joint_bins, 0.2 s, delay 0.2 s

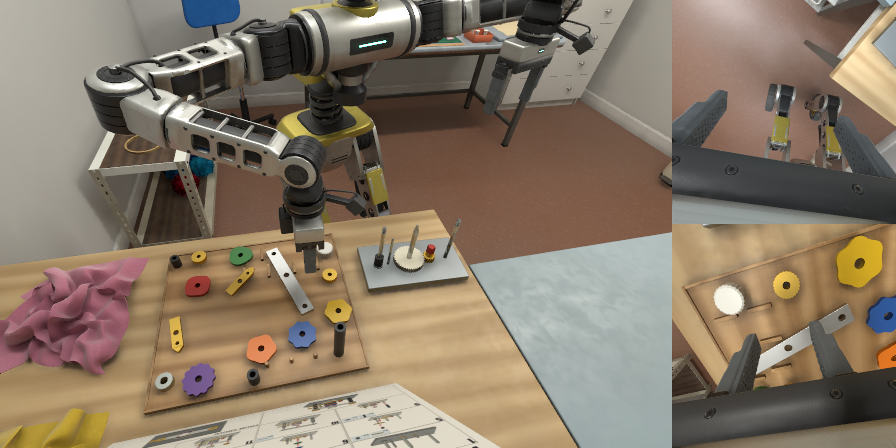R joints 96 74 -106 118 -94 80 -22, 370 -317 74, 1 0 -100, 92 -40 1, 51. L joints 111 49 -87 116 111 -101 69, 362 178 256, 0 0 -100, 0 -100 0, 110. Torso joints 353. Base. Camera 741 -510 571, -59 40 -71, 54 84 2

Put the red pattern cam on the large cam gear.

124 159 132 120 127 129 90 139 128 128 128 128 128 128 128 255 128 128 128 128
